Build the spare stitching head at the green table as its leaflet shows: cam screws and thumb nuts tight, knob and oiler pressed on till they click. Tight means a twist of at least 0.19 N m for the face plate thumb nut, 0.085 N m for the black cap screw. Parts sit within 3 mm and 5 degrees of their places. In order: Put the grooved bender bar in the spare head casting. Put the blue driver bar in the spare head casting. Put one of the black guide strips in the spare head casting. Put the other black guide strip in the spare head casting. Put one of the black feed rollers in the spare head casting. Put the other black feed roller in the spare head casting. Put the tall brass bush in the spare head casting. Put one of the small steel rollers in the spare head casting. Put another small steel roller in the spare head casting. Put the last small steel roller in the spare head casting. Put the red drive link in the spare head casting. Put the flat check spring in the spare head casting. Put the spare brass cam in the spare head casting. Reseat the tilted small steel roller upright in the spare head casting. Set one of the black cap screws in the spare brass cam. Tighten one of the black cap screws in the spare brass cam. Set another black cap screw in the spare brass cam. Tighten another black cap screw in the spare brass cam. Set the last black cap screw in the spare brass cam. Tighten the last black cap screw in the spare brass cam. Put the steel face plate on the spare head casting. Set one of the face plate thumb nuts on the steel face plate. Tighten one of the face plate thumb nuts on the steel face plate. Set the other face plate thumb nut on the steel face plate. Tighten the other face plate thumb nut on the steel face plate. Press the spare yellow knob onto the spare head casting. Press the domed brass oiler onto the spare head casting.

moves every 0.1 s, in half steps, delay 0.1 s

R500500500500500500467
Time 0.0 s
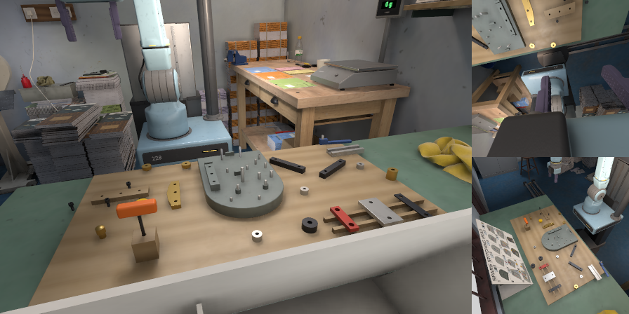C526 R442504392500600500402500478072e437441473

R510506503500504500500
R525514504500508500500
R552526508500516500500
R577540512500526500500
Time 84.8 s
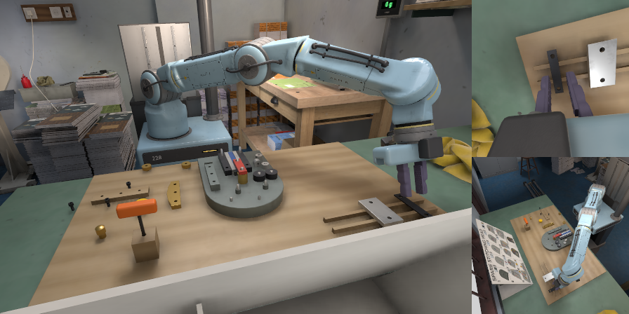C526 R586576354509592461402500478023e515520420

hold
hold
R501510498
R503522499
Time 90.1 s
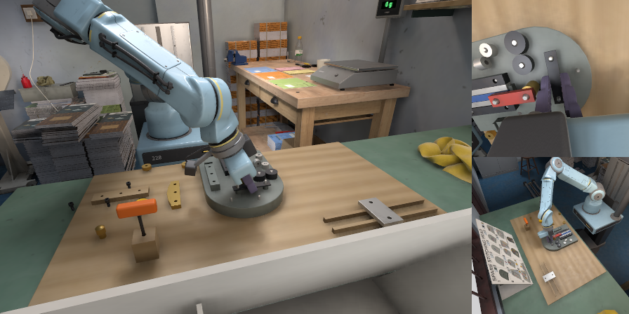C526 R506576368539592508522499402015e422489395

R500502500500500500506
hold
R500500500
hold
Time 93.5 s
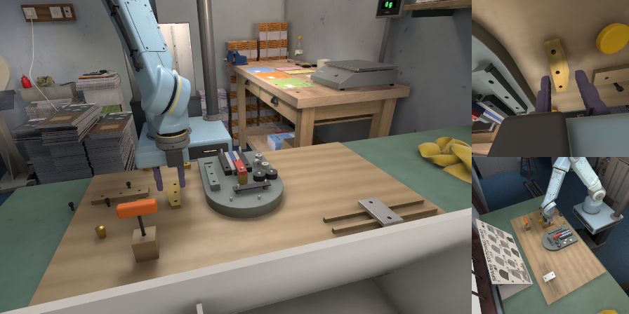C526 R467579374500600500402500478036e436465416

R498524499
R498516499
R500510500
Re493502496
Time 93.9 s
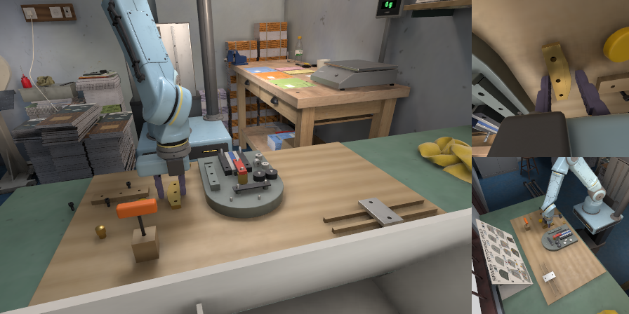C526 R467584374500600500402500478036e437467413

hold
hold
R498500499500500500464
hold
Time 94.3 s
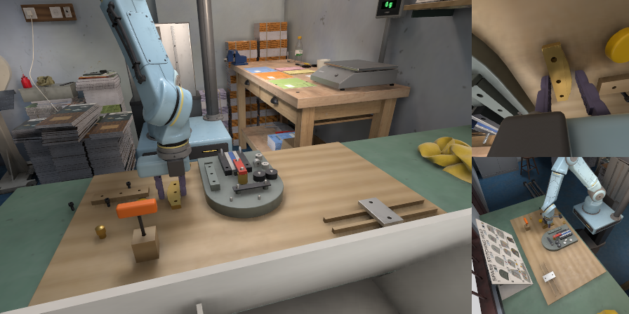C526 R467584374500600500403500478036e437468412

hold
hold
R502498501
R504488502
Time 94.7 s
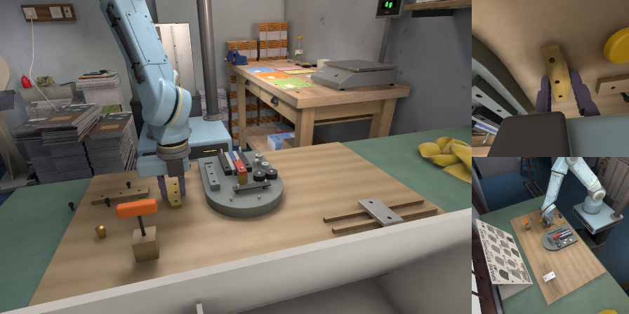C526 R466584374500600500402500478028e437468412

R512472504
R534452513
R563438522
R580446529
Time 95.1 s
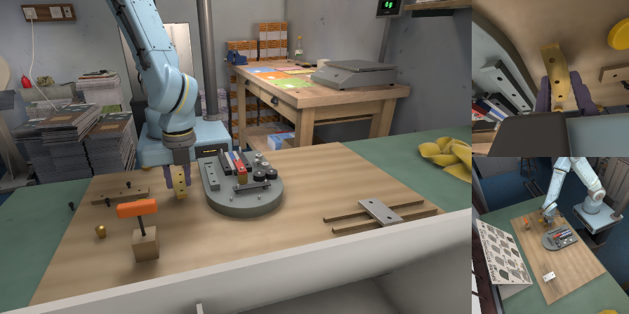C526 R472577376500600500402500478028e438465416

R581464530
R557488520
R529504510
R508508502
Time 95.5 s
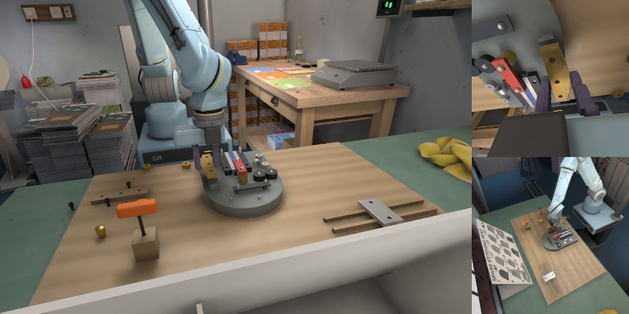C526 R486571381499600500403499478028e446461421

hold
hold
R500504500
R500510500
R500508500
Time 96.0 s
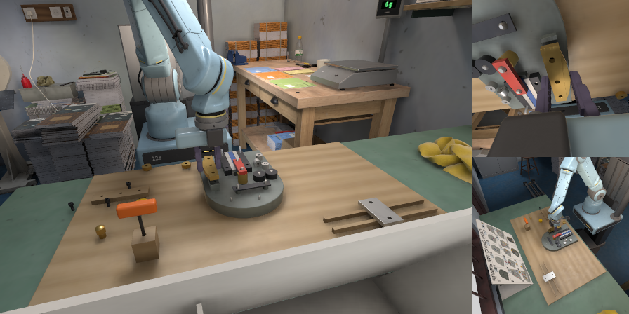C526 R487572381500600500402500478028e446462420

R500504500
hold
hold
hold
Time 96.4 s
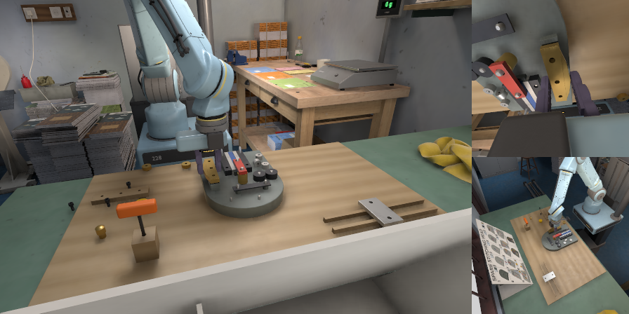C526 R487573381500600500403500478028e447463420

R500500500
hold
R498502499
R498504499
R500504500
R502504501
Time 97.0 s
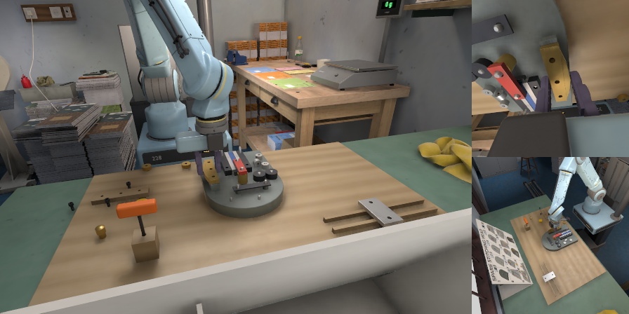C526 R486574381500600500403500478028e447463419

hold
hold
R500500500500500500510
R500500500500500500506
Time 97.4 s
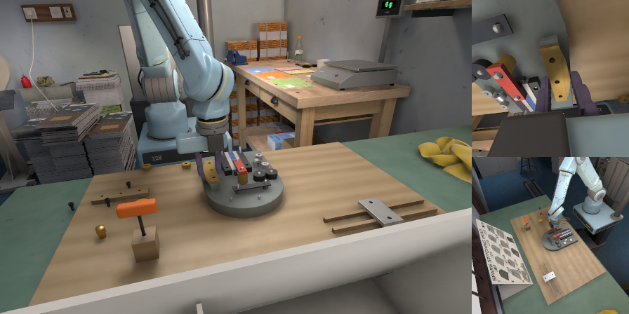C526 R487575381500600500402500478028e447463419

hold
hold
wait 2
R500492500
R502482501500502500500
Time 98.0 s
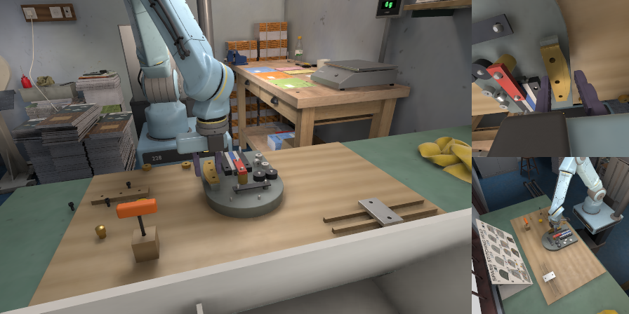C526 R487574381500600500403500478034e447463419

R511470505498518499500
R522464509500536500500
R535470515500560500500
R545482518500578500500
